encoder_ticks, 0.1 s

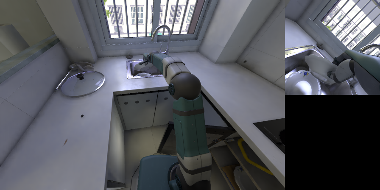R joints -16 35 69 15 0, 793 231 868, 40 11 -91, 87 26 42, 0, tips 15 40 122, 23 53 125, 9 54 125. Torso joints 319. Base. Head 6 46. Camera 21 181 1272, 69 7 -72, 10 -100 0
1861,2446,2831,2213,2044,0,15,40,122,23,53,125,9,54,125,319,0,0,2048,2112,2570

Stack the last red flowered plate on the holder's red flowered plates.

1861,2362,2911,2148,2043,0,17,54,117,21,41,119,6,42,118,319,0,0,2048,2111,2570
